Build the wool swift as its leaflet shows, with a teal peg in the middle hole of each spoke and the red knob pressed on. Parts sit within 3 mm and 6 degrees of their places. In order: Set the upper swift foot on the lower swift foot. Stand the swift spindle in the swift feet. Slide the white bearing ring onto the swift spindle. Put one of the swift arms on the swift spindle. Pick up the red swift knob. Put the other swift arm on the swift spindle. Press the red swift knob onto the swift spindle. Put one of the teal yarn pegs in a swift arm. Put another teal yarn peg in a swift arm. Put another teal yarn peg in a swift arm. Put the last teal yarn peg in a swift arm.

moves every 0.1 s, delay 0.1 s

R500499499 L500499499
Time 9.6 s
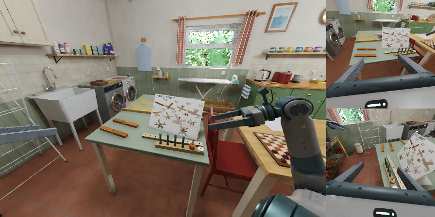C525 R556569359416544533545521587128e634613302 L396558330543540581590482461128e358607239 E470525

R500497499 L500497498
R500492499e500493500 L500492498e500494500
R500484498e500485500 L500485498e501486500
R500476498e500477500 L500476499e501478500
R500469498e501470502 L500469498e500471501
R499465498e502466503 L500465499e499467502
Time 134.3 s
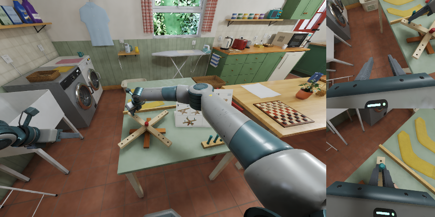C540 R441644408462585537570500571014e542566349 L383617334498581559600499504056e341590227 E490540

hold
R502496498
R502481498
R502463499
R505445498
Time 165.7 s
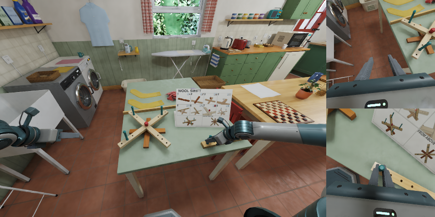C540 R574657355475589538583500555012e657562288 L383617334498581559600499504056e340590228 E490540

hold
R500492499
R500485499
R498477500e501492499
R493473499e500491501
R475472499500499500500e492492518
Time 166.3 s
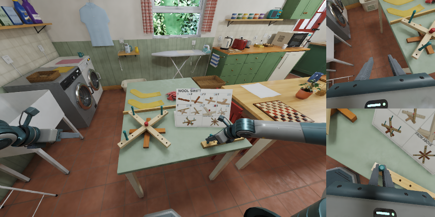C540 R574653355475589538584500555012e657561287 L383617334498581559600499504056e340590228 E490540

R456473499500498500500
R440475499
R431478500500497499500
R427480499e457500567
R426482498500497500500e449499568
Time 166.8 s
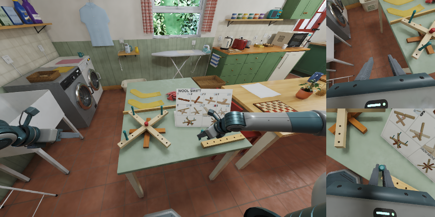C540 R555643355474589537582500557012e651559299 L383617335498581559600500504056e340590228 E490540

R425483498e444498567
R425484498500498501500e439498564
R425486498500498501500e436499560
R425487498500497501500e430498556
R425490498
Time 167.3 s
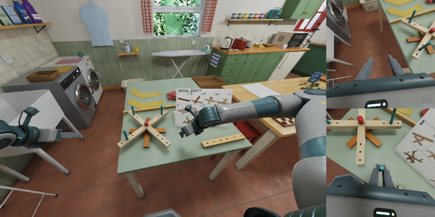C540 R527637354473589536581500559012e630559325 L383617334498581559600500504056e340590228 E490540

R428492499501497500500
R437497498
R450501498501498500500e449506526
R468503498500499501500e467505515
R484502499500499501500
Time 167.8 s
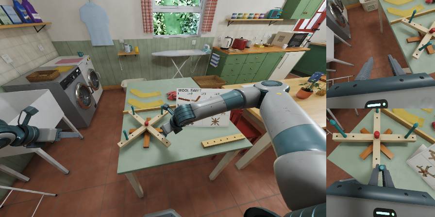C540 R502636354473589536579499562012e605559341 L383616334498581559600499504056e340590228 E490540

hold
hold
hold
hold
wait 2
R501499499
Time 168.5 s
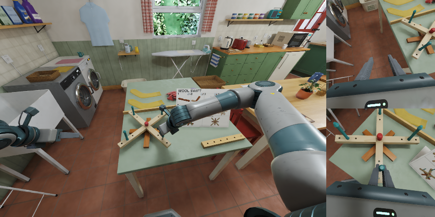C540 R499637354472589535578500562012e601560343 L383617334498581559600499504056e340590228 E490540

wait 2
R499500498
R498500497501500500500
R498501497
R499502497
R500504498
R501506499
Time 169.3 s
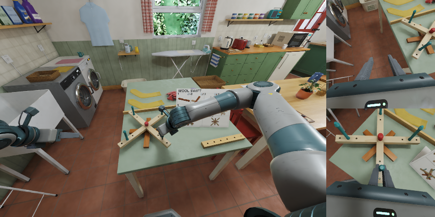C540 R498637353472589536578500562012e599561344 L383617334498581559600499504056e340590228 E490540

R501508499
R501510499
R501511499
R501511499
R501510499
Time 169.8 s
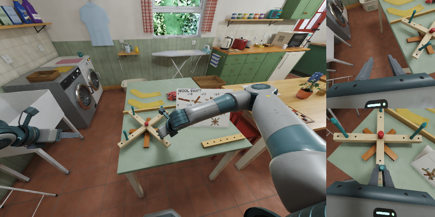C540 R498641353472589536578500562012e599564343 L383617334498581559600499504056e340590228 E490540

R501508499
R502505500
R503502501
hold
hold
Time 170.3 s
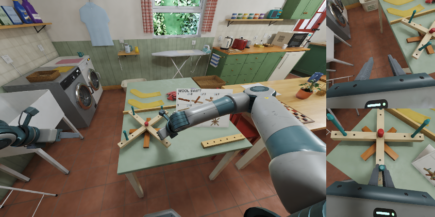C540 R499644354472589536578500562012e599566343 L383617334498581559600499504056e340590228 E490540

R502499500
hold
hold
hold
hold
R502499499
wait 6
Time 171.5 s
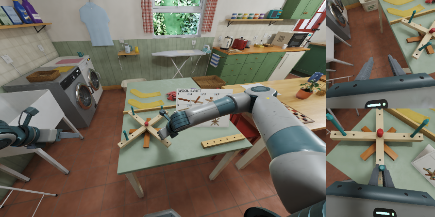C540 R499644354472589536578500562012e600566343 L383617334498581559600499504056e340590228 E490540

hold
R502499500
R503499501
hold
hold
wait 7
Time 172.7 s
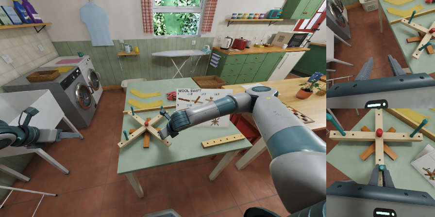C540 R500644354472589536578500562012e601566343 L383617334498581559600499504056e340590228 E490540

R501499499500500500525
hold
hold
hold
R501492499e499493501
R501476499e502482501
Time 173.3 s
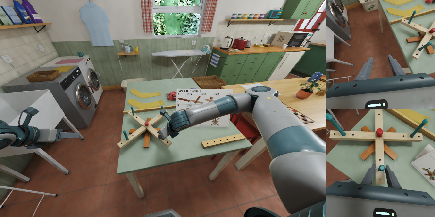C540 R500643354472589536578500562037e601566343 L383617334498581559600499504056e340590228 E490540

R501458499e502469501 Le501503502
R502443500e504460501
R506435500500501501500e508454496
R513431502501503501500e515453492 Le501503503
R524434503501504501517e525456485
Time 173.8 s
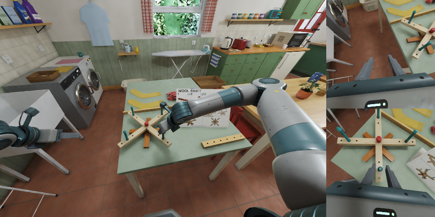C540 R500629355472589536578500562037e602555343 L383617334498581559600499504056e340590227 E490540

R538440506502505501500
R551452508502506501540
R561466510503508501500
R568480511503508501528e561497457
R571493512503509502500e562506452
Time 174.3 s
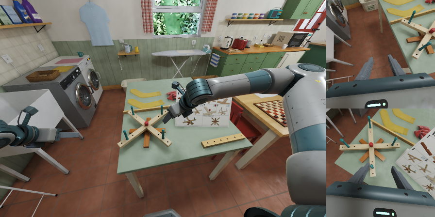C540 R514606357473587540583500556082e617541334 L383616334499581559600499503056e340590228 E490540

R571504512503509502518e561514449
R570513512503509502500e557519447
R563520511503508501500e547520452
R551523508503507501500
R536521505503505500500
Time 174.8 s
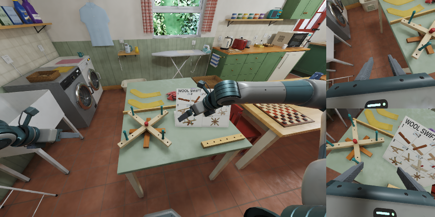C540 R540608362475585547588500547128e640547315 L383617334499581559600499503056e340590228 E490540

R521514502502504500500
hold
hold
hold
hold
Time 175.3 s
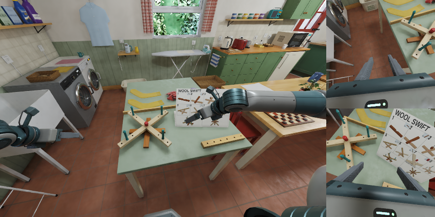C540 R549614364477584550591499542128e646551307 L383617334498581559600499504056e340590228 E490540

hold
hold
R499499499
hold
hold
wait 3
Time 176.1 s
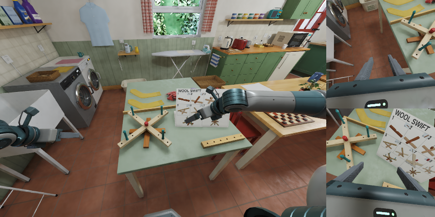C540 R549614364478584550591499542128e646551308 L383617334498581559600499504056e340590228 E490540

hold
hold
hold
hold
hold
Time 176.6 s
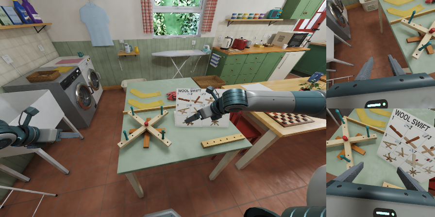C540 R549614364478584550591499542128e646551308 L383617334498581559600499504056e340590228 E490540

done
